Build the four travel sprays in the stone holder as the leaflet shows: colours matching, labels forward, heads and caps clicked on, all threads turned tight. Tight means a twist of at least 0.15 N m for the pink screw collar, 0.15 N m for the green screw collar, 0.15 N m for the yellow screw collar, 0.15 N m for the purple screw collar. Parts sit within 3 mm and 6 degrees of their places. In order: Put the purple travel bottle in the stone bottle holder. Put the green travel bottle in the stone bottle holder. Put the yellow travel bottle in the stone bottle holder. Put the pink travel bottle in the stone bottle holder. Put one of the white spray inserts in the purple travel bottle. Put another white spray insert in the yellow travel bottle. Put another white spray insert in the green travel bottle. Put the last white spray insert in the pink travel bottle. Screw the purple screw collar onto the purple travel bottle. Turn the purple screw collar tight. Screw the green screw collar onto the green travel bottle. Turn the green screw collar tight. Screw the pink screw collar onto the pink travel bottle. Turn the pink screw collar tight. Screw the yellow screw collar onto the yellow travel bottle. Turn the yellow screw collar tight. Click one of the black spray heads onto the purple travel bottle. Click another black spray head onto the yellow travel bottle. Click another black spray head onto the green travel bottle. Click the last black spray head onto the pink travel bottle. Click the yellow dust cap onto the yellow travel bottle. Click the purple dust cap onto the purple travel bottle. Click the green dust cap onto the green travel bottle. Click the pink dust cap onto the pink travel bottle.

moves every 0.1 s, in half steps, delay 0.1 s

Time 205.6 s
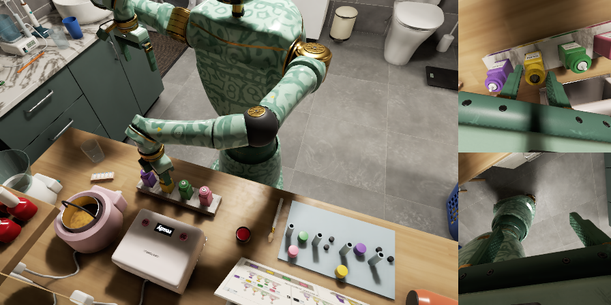C552 R421632448500600501416500554110e384597507 L445678362500600500581500442039e516611354

L503498501501388502500
L502498499500412500500
L500498500500442500500
L501498502500470500500
L501498502500490500479
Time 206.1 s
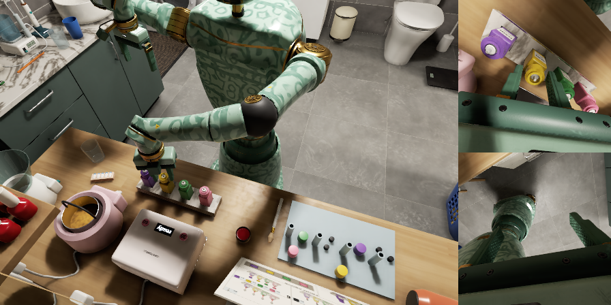C552 R421632448500600501416500554110e384597507 L445678362500600500600500508039e515605356

hold
hold
hold
L500500500500504500500
L500500500500520500500
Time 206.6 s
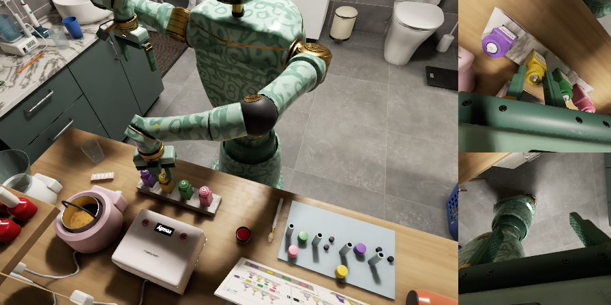C552 R421632448500600501416500554110e384597507 L445677362500600500600500508029e515605356

L500502500500544500500
L500502500500576500500
L502502499500604500500
L502502499500616500500
L500502500500618500500
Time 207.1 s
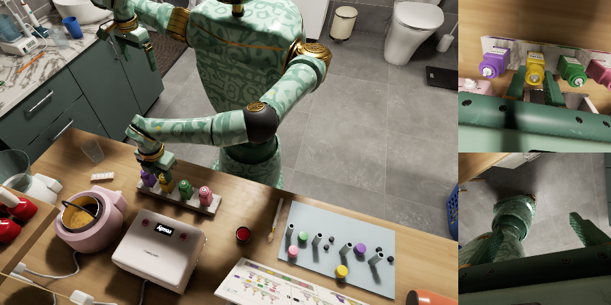C552 R421632448500600501416500554110e384597507 L445677362500600500578500438029e516612354

L500502500499618498500
L500502500499618498500
L502502499500620500500
L502502499500620500500
L503502501499618498500
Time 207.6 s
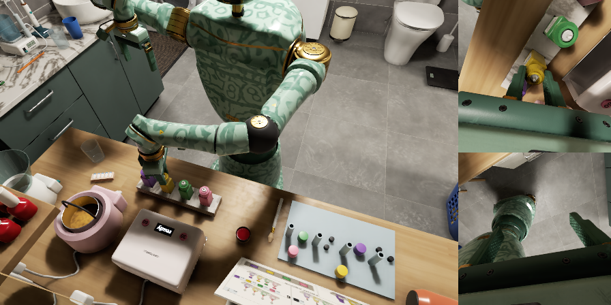C552 R421632448500600501416500554110e384597507 L445678362500600500479500402029e517620353

L501504502499618498500
L500504500499620498500
L500504500500620500500
L501504502500618500500
L501504502500618500500
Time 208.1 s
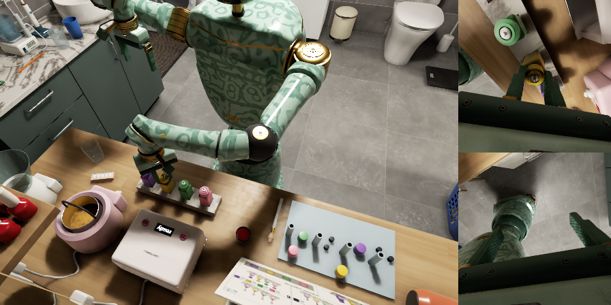C552 R421632448500600501416500554110e384597507 L445678361500600500406500465029e517627354

L501504502499618498500
L503504501499618498500
L503504501500618500500
L503504501501618497500e496536512
L503504501501620497500
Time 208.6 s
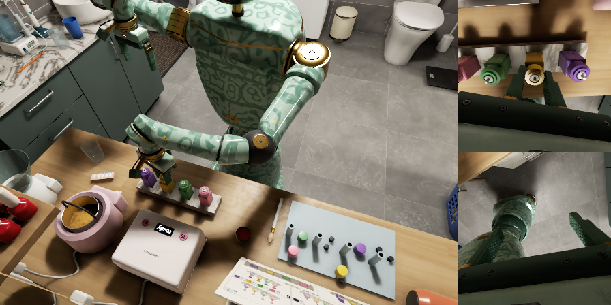C552 R421632448500600501416500554110e384597507 L445678362499600500434500575029e516636357

L503504501499620498500
L503504501499618498500
L502504499499612498500
L502504499502590499500
L502504499502560499500
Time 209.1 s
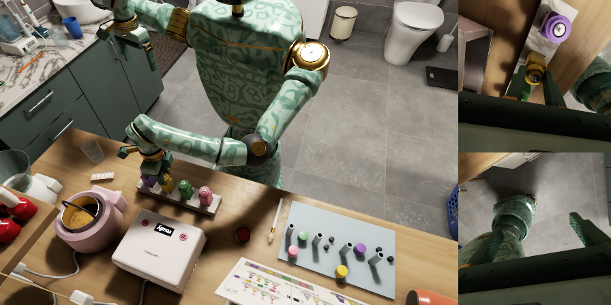C552 R421632448500600501416500554110e384597507 L445678362500600500530500595029e514642360

L503504501500530500500
hold
hold
hold
L500504500499500498510
hold
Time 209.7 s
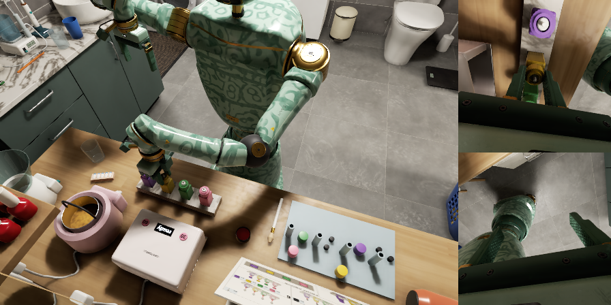C552 R421632448500600501416500554110e384597507 L445678362500600500543500590039e514643360

hold
hold
L503498501500488500500
L503498501500470500500
L500498500501442502500e502492495
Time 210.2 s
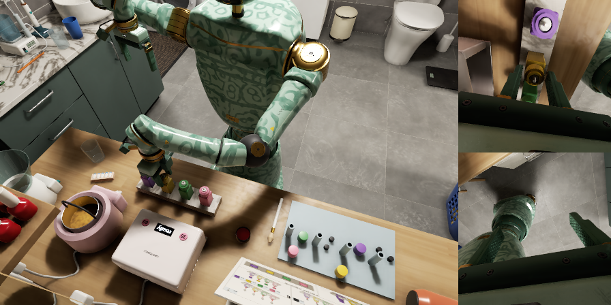C552 R421632448500600501416500554110e384597507 L445678362500600500537500593039e514643360

L500498500501410502500
L500498500500388500500
L500498500500382500500
L500498500498382501500
L503498501498382501500e505478490
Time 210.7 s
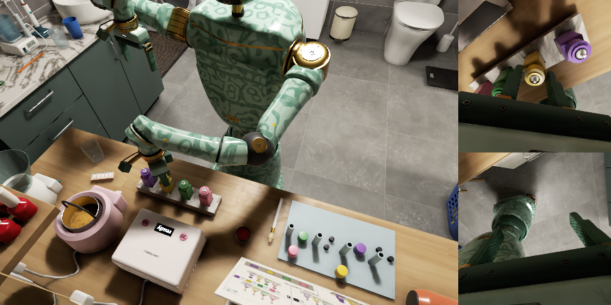C552 R421632448500600501416500554110e384597507 L445678361500600500439500580039e516636357

L501498502501382502500
L501498502501382502500
L500498500500382500500
L500498500500382500500
L500498500501382502500
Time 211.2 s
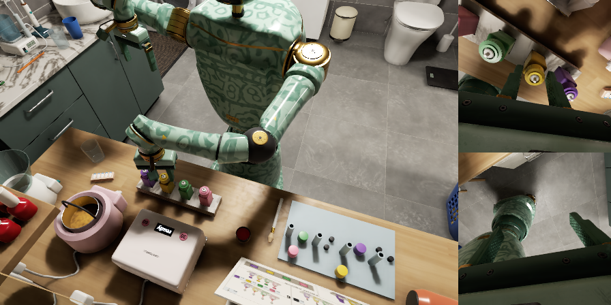C552 R421632448500600501416500554110e384597507 L445678362500600500402500481039e516629355

L502498499501382502500
L503498501500382500500
L501498502500384500500
L500498500500384500500
L500498500500382500500
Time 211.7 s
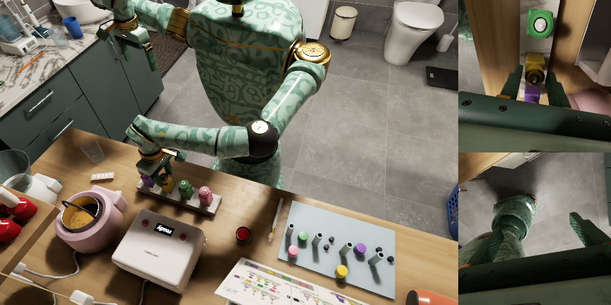C552 R421632448500600501416500554110e384597507 L445678362500600500473500404039e517621354

L501498502501382502500
L501498502501382502500
L500498500500382500500
L500498500500382500500
L501498502499382503500
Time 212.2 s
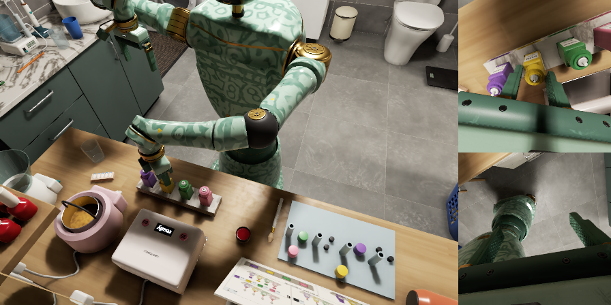C552 R421632448500600501416499554110e384597507 L445678362500600500566500425039e516614354

L501498502501382502500
L502498499501398502500
L500498500500426500500
L501500502500458500500
L501500502500482500500
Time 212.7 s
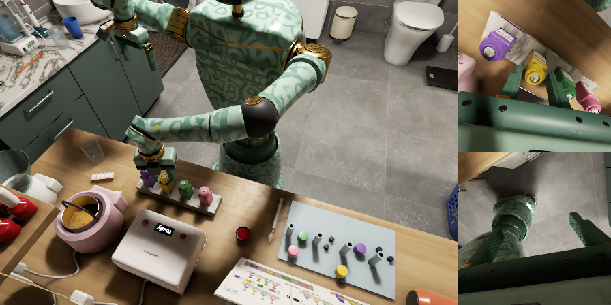C552 R421632448500600501416500554110e384597507 L445678362500600500600500507039e515606356

L500498500500496500479
hold
hold
hold
L503500501500512500500
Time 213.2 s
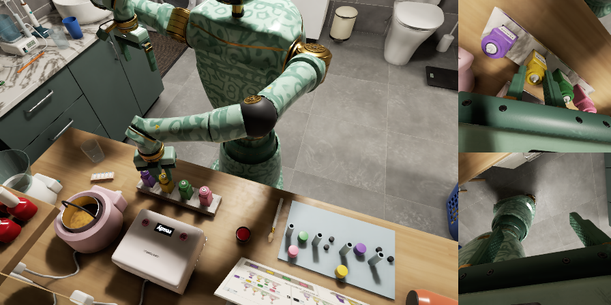C552 R421632448500600501416500554110e384597507 L445678362500600500600500509028e515606356

L503500501500530500500
L501500502500558500500
L500500500500592500500
L502500499500612500500
L502502499501616497500
